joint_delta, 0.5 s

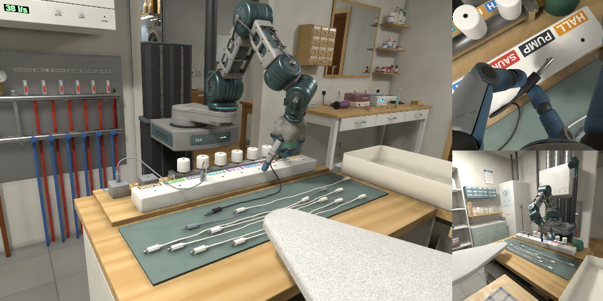R joints -23 25 29 115 -39 62 13, 434 178 902, -49 32 -81, 86 33 -39, 9, tips 0 -15 157, 109 0 149, 0 13 156, -108 0 150. Torso joints 588. Base. Camera 1155 -541 1180, -80 53 -28, 54 84 4

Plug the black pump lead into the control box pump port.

R387450442470709603768491t500505498i489500506m500492495r510500506 B500500500
